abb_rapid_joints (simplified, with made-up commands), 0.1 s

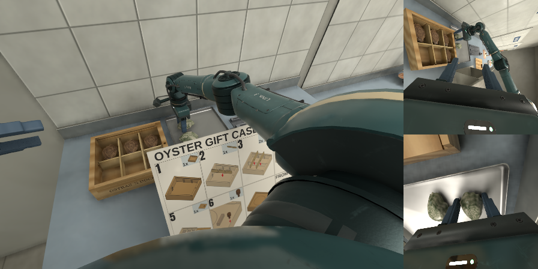R joints 71 28 -95 25 -85 69 -75, 596 -393 16, 0 -1 -100, 95 -31 0, 50. L joints 75 44 -76 96 -52 42 4, 508 20 308, 10 -92 -38, -50 -38 78, 56. Torso joints 497. Base. Head -42 46. Camera 89 -54 576, 52 -47 -72, -67 -74 0
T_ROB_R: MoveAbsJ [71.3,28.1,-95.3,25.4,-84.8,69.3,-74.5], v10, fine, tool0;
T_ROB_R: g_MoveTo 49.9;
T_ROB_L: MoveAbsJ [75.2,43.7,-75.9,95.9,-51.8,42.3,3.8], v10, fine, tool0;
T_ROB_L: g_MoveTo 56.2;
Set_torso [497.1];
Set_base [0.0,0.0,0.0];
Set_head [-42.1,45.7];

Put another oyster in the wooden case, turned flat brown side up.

T_ROB_R: MoveAbsJ [74.5,32.6,-96.1,34.4,-86.0,71.3,-69.9], v400, fine, tool0;
T_ROB_R: g_MoveTo 40.0;
T_ROB_L: MoveAbsJ [66.2,32.0,-66.5,83.9,-39.5,49.3,-10.9], v500, fine, tool0;
Set_base [0.0,0.2,0.0];
